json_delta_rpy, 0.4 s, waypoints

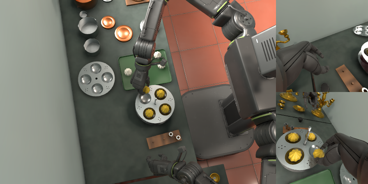R 448 -94 126, -20 16 -97, 65 76 -1, 15, tips 13 20 105, 13 58 106, 6 37 58, -8 35 51, -18 34 46. L 469 187 131, 0 -47 -88, -100 0 0, 17, tips 13 -19 104, 13 -60 105, 5 -37 62, -9 -33 56, -18 -33 50. Base. Camera 553 270 1402, -5 -27 -96, -98 20 0

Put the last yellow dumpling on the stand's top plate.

{"right": {"position": {"x": 7.7, "y": 26.8, "z": -12.8}, "rotation": {"roll": 0.4, "pitch": -0.2, "yaw": -0.1}, "grip": 0.00, "thumb": {"thumb_x": 0.4, "thumb_y": 5.4, "thumb_z": -0.8}, "index": {"index_x": 0.5, "index_y": -5.1, "index_z": -0.9}, "middle": {"middle_x": 0.0, "middle_y": 0.0, "middle_z": -0.1}, "ring": {"ring_x": -0.1, "ring_y": 0.1, "ring_z": -0.1}, "little": {"little_x": 0.2, "little_y": 0.0, "little_z": -0.1}}, "left": {"position": {"x": 0.1, "y": 0.3, "z": 0.0}, "rotation": {"roll": -0.1, "pitch": 0.0, "yaw": 0.0}, "thumb": {"thumb_x": -0.2, "thumb_y": 0.3, "thumb_z": -0.1}, "index": {"index_x": -0.1, "index_y": -0.2, "index_z": 0.0}, "middle": {"middle_x": 0.0, "middle_y": -0.1, "middle_z": -0.5}, "ring": {"ring_x": 0.0, "ring_y": 0.1, "ring_z": 0.0}, "little": {"little_x": 0.7, "little_y": -0.3, "little_z": -0.6}}, "base": {"forward": 0.1, "left": 0.0, "turn_left": 0.0}}
